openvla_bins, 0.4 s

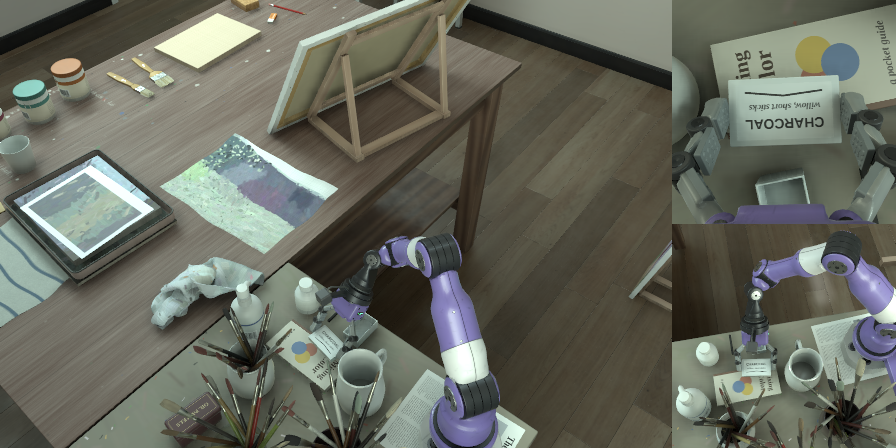R -18 243 1284, -47 84 28, -64 -54 55, 74. Camera 1142, -3 -69 -72

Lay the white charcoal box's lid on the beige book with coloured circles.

112 133 129 128 128 128 222
